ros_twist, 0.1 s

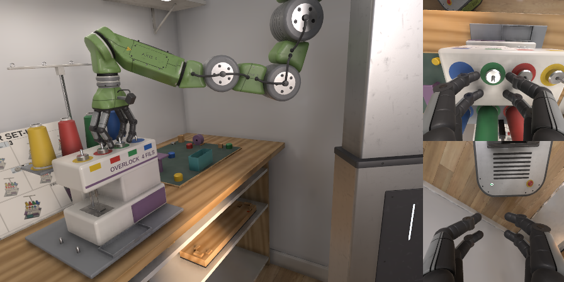R 229 -118 650, 0 0 -100, 0 100 0, 40, tips 18 -28 146, 18 28 147, -18 28 147, -18 -28 147. L 23 720 1041, 2 5 -100, -83 56 1, 44, tips 18 28 147, 18 -31 146, -18 -26 146, -18 26 146. Base. Camera -737 454 1236, 96 0 -27, -2 -100 -7

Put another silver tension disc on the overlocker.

right_twist: {linear: {x: 0.000, y: 0.000, z: 0.000}, angular: {x: 0.00, y: 0.00, z: 0.00}}
right_gripper: {position: 0.040}
right_thumb: {thumb_x: 0.000, thumb_y: 0.000, thumb_z: 0.000}
right_index: {index_x: 0.000, index_y: 0.000, index_z: 0.000}
right_middle: {middle_x: 0.000, middle_y: 0.000, middle_z: 0.000}
right_ring: {ring_x: 0.000, ring_y: 0.000, ring_z: 0.000}
left_twist: {linear: {x: 0.001, y: -0.003, z: 0.020}, angular: {x: 0.00, y: 0.00, z: 0.00}}
left_gripper: {position: 0.048}
left_thumb: {thumb_x: 0.000, thumb_y: 0.000, thumb_z: 0.000}
left_index: {index_x: 0.000, index_y: 0.000, index_z: 0.000}
left_middle: {middle_x: 0.000, middle_y: 0.000, middle_z: 0.000}
left_ring: {ring_x: 0.000, ring_y: 0.000, ring_z: 0.000}
cmd_vel: {linear: {x: 0.000, y: 0.000}, angular: {z: 0.00}}
